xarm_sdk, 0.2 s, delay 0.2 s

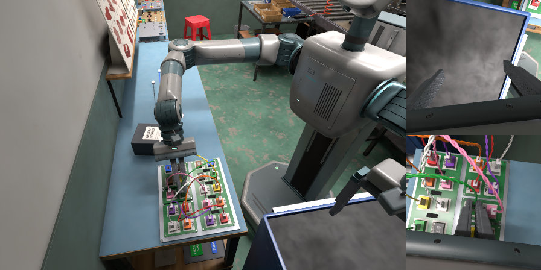R 672 2 857, 10 46 -88, 94 -32 -6, 8. L 452 400 1063, 0 0 -100, 0 -100 0, 128. Base. Camera 805 403 1509, -33 -63 -70, -88 47 -1
right.set_servo_cartesian([672.3, 2.1, 857.2, -176.1, -27.5, 69.3])
right.set_gripper_position(52)
left.set_servo_cartesian([452.0, 400.1, 1062.9, 179.9, 0.1, 0.0])
left.set_gripper_position(850)
base.move(0.0, 0.0, 0.0)

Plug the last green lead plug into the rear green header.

right.set_servo_cartesian([668.7, 0.7, 849.8, -179.9, -29.4, 71.1])
right.set_gripper_position(0)
left.set_servo_cartesian([452.4, 399.7, 1063.0, 180.0, 0.2, 0.0])
